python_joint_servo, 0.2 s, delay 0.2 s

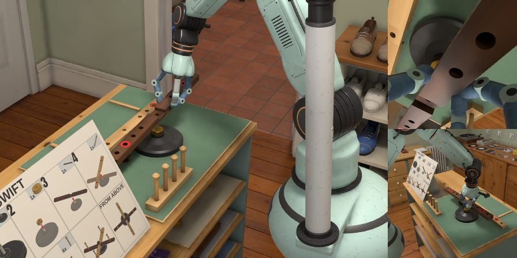R joints 22 25 105 27 49 137, 457 -105 974, 8 30 -95, -100 -3 -9, 24, tips 0 -31 147, 6 13 140, -6 13 141. Torso joints 291. Base. Camera -315 1208 1863, 39 -74 -54, -88 -48 2
arm.servo_j([0.382, 0.436, 1.838, 0.475, 0.857, 2.389])
arm.gripper.move(0.024)
arm.move_thumb(0.000, -0.031, 0.147)
arm.move_index(0.006, 0.013, 0.140)
arm.move_middle(-0.006, 0.013, 0.141)
torso.move(0.291)
base.move(0.000, 0.000, 0.000)

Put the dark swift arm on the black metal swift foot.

arm.servo_j([0.415, 0.474, 1.781, 0.506, 0.917, 2.340])
arm.gripper.move(0.009)
arm.move_thumb(0.000, -0.005, 0.136)
arm.move_index(-0.001, -0.003, 0.133)
arm.move_middle(0.002, -0.002, 0.132)
